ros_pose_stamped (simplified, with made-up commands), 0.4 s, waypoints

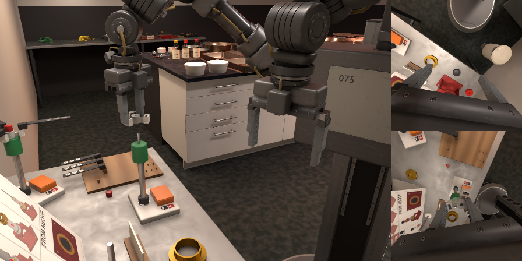R 490 -450 265, 0 -1 -100, -99 -11 0, 43. L 451 -70 281, 0 0 -100, 0 100 0, 110. Base. Camera 927 132 522, -70 -60 -39, -65 76 0
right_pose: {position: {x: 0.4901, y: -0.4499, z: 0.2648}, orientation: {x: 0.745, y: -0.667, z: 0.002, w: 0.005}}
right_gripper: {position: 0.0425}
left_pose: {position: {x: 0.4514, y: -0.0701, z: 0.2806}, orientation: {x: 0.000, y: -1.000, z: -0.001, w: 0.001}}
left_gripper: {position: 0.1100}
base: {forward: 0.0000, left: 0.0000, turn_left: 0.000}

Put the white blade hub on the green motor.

right_pose: {position: {x: 0.5087, y: -0.4218, z: 0.2564}, orientation: {x: 0.748, y: -0.664, z: -0.001, w: 0.001}}
right_gripper: {position: 0.0327}
left_pose: {position: {x: 0.4514, y: -0.0701, z: 0.2807}, orientation: {x: 0.000, y: -1.000, z: -0.001, w: 0.001}}
base: {forward: -0.0002, left: 0.0000, turn_left: 0.000}
